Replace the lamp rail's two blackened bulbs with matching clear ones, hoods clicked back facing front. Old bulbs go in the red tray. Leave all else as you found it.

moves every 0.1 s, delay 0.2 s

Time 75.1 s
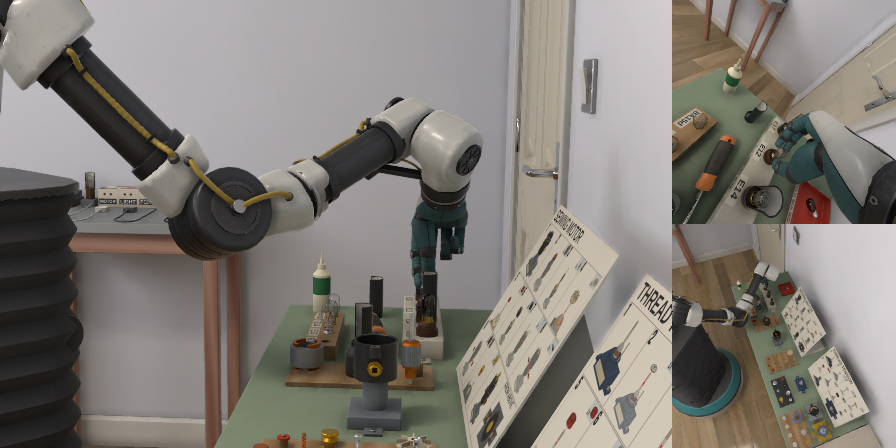C509 R532576586500600500500500600015t515532625i524561626m506562626r490540566l479539560e467544525

R498499499500527500500t500503499i499498499m500498499
R498499499500539500500t501507497i499497498m499497497r500500498l500500499
R498499500500546500500t501510496i499493498m499493497r500500497l501500497
R498499501500549500500i499493498
R498498501500549500500r500500497l501501497
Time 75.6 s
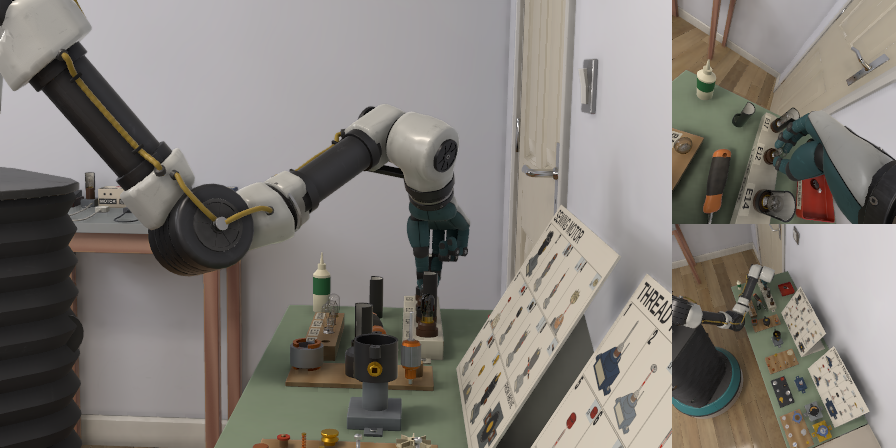C509 R532576585500600500538500593011t515535624i524560626m507561626r490540566l479539559e460549524

R499498501499549499500r500500497l501501497
R499498501499550499500
R499498501499550500500r500500497l500500498
R499498501499550500500
R499498501499549500500r500500497l500500498
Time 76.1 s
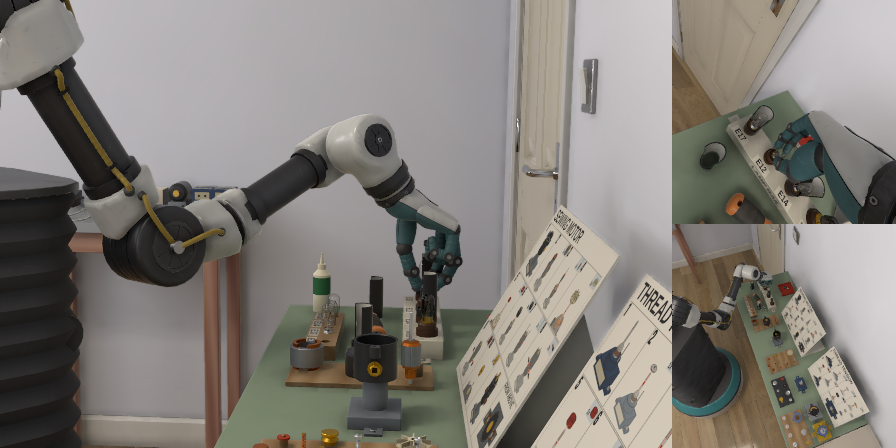C509 R532576586500600501597500526009t515535624i524559625m506559625r491540561l479540555e445554539

R499498501499549500500
R499498500499549500500
R499498500500548500500m500496499r499501499l500501499
R500498500500543500500
R499498500499536500500
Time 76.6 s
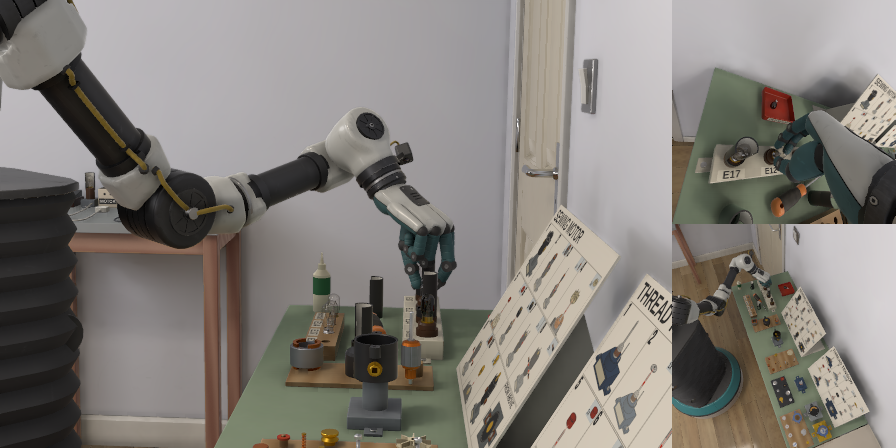C509 R532576586500600500578500438009t515535624i524559625m506559625r491540558l479540552e448544556

R499497499499521499500t502510497m500495498r500501499l500501499
hold
R499498499501501500500
R499498500r500502499
hold
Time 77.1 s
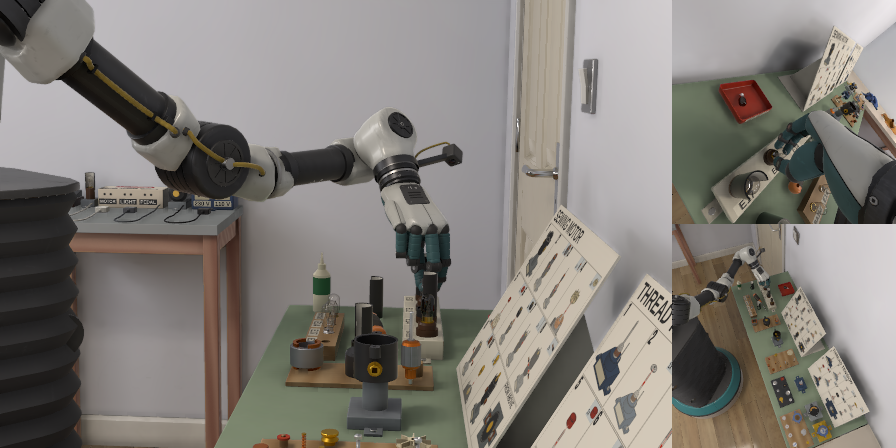C509 R532576586500600499537499407009t515535624i524559625m506559625r490541557l478541551e457531564

Rt501508498i499496499m500497499r500501500
R499498500500499500500t500503499i500499499m500499499r500499500
Rt500499500i500501500m500501500
R499498500500499500500t500497500i500503500m500503500r500499500
R499498500500497500500t500496500i500505500m500505500
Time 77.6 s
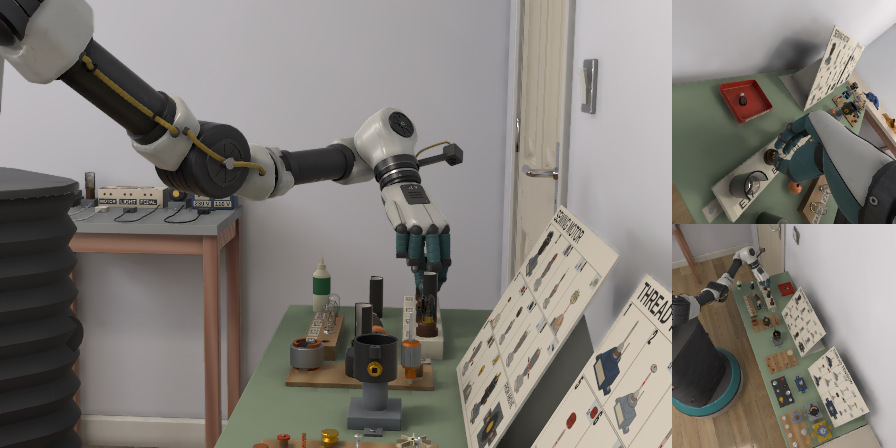C509 R532576586500600500538500407010t515534624i524559625m506559625r490542556l478542551e457531563

R498498500500486500500i500504500m500504500
R498498500500473500500i500503500r500499502l500499501
R498499499500461500500r500499504l500499504
R498498499500454499500t501499500r500499503l500499503
R498498499500451499500r500499506l501499505
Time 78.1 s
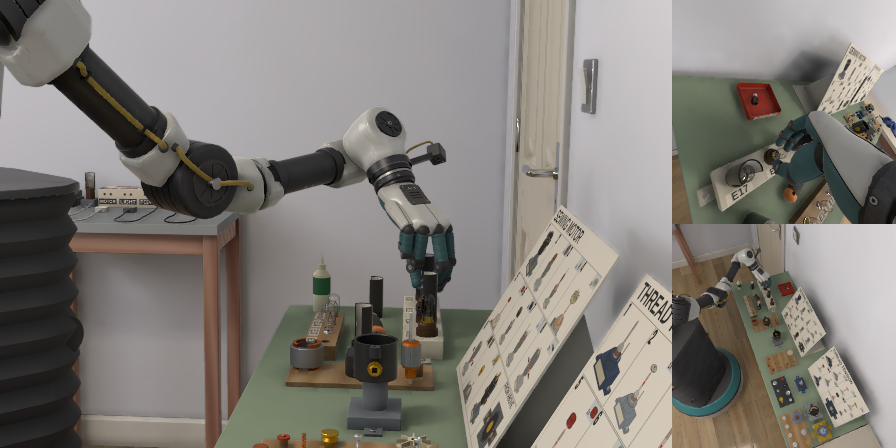C509 R532576587499600500563501422019t514530624i524564625m506564625r490541557l478541551e453537561

R498498499500450500500l500500503
R499499499500450500500l500500503
R499499499500450500500r500500502l500500502
R499498499500450500500r500500502
R499498499500451500500l501499502
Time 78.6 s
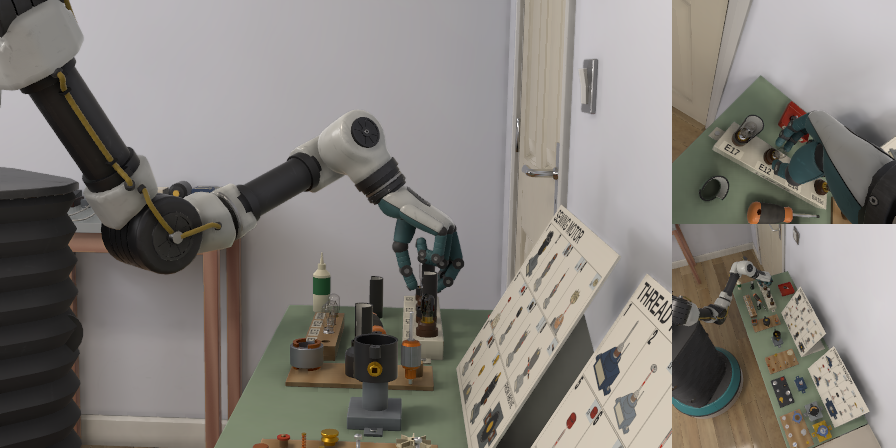C509 R532576586500600500600500503020t515529624i524565625m506564625r490540564l478540557e444552546

R499498499501451500500
R499498500501451500500
R500498500500450500500
R500498499500451501500
R500498499500457501500
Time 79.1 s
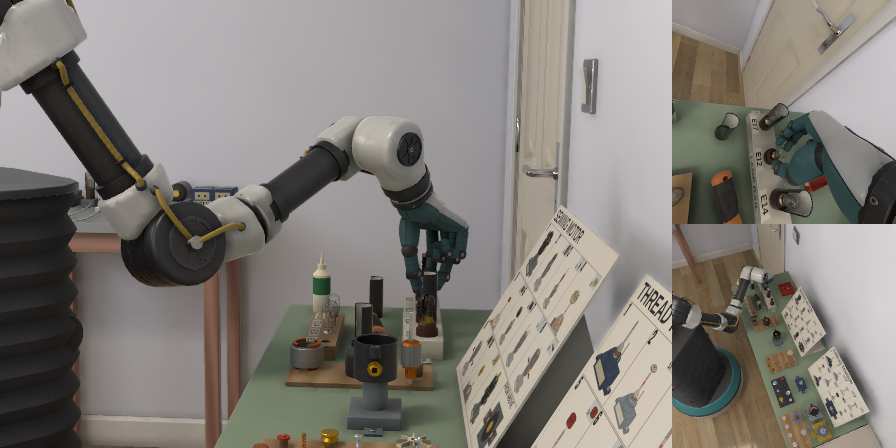C509 R532576586501600500558500582020t515529624i524565625m506564625r490540566l479539559e453553527

R500498499501464501500
R499498500501479501500
hold
hold
hold
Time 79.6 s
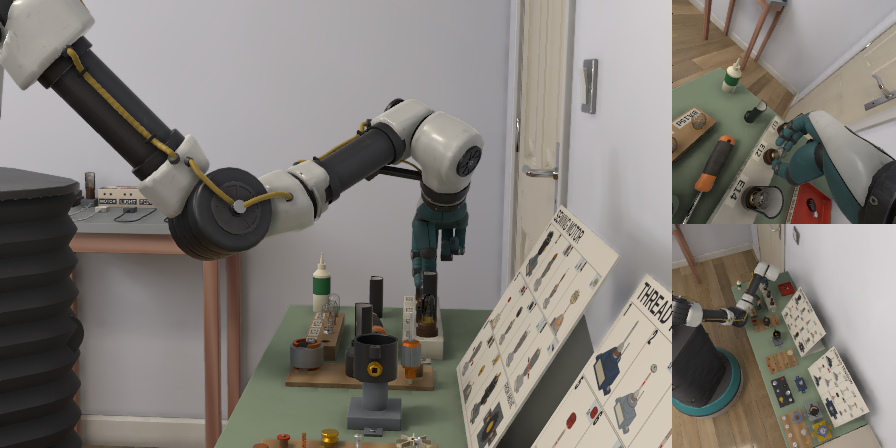C509 R533576586500600500500500600020t515529624i524565625m506564625r490540566l479539559e467544525

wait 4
Rt500504500i500495500m500495500
R499499499499501500500
Rt500504500i500495500m500495500
R498498500500503500500t500504500i499499500m500499500
R498498500500514500500t500504500i499500500
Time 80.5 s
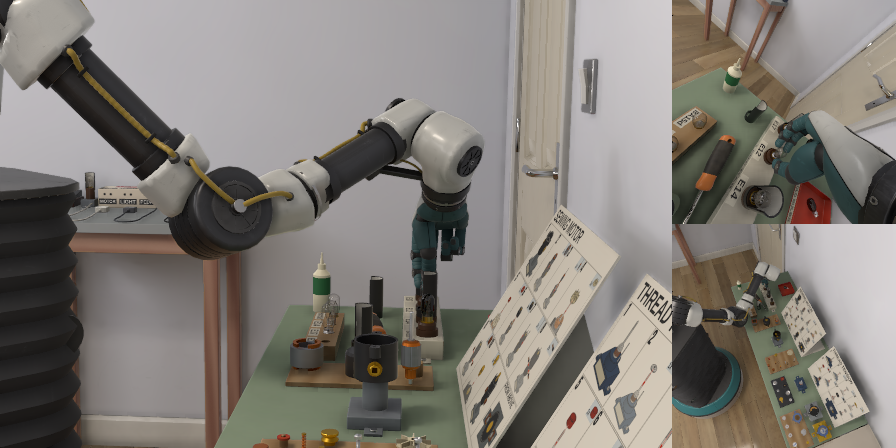C509 R533576585500600500501500600014t515532624i524562626m506561625r490540566l479539559e467543525

R498499499500527500500t500502500
R498499500500539499500t500502499i500496499m500496499
R498499501500547499500t500506498i499493498m500494498r500501498l500500498
R498499501500549500500t501509497i499492498m500493497r500500497
R498499500500547500500l501500497
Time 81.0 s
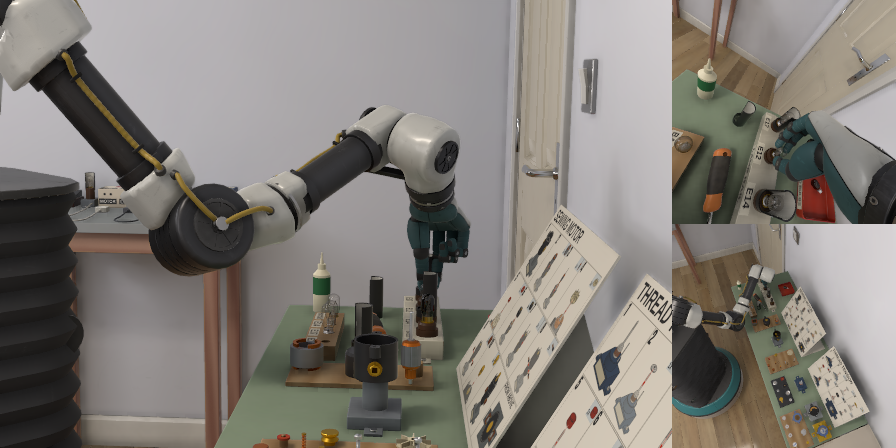C509 R532576585500600500537500593011t515535624i524562626m506561626r490540566l479539559e460549523

R498498500499536499500t501510497r500500497
R499498500499524499500r500500497l501501498
R499498500499517500500i499493498m500494498l500500498
R499498500499516500500r499500497l500500498
R499498500500516500500t501506498i499495498m500496498l500500498
